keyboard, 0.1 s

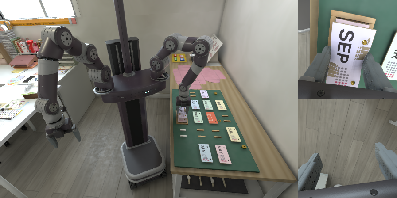R -426 587 476, 0 100 0, 94 0 33, 94. L 203 754 846, 0 100 1, 99 0 -10, 56. Base. Camera 1621, -3 59 80, 100 5 0

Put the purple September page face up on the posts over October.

L> f7 x1
